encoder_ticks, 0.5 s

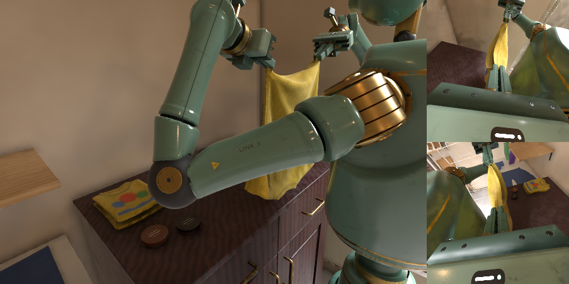R joints 73 67 -25 135 155 -75 -172, 279 -130 453, 3 90 -43, 100 -3 0, 3. L joints 61 50 -4 133 155 -97 -153, 281 145 453, 3 -91 -42, -100 -3 1, 3. Torso joints 402. Base. Camera -73 672 487, 69 -64 -35, -70 -72 -6
2876,2805,1760,3580,3813,1195,87,3,2737,2613,2002,3563,3814,939,308,3,402,0,0,2048

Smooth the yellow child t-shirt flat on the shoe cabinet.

2876,2805,1760,3579,3813,1195,87,5,2737,2613,2002,3563,3814,939,308,5,403,0,0,2048
